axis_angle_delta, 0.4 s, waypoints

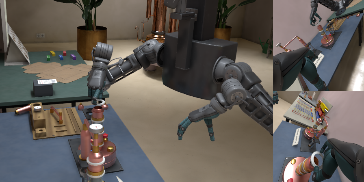R 511 -129 287, 0 -6 -100, 83 55 -4, 32, tips 16 15 109, 16 81 109, 6 45 63, -10 43 56. L 390 300 257, 0 0 -100, -58 82 0, 96, tips 15 12 123, 21 -106 124, 4 -106 125, -13 -107 122. Base. Camera 1390 920 851, -68 -64 -35, -70 71 5

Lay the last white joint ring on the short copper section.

right position: 0.0 0.0 -2.1; gripper: 1.7; thumb: 0.0 1.7 -0.5; index: 0.3 -1.9 -0.7; middle: 0.0 0.0 0.0; ring: 0.0 0.0 0.0
left position: 0.0 0.0 0.0
base: 0.0 0.0 0.0
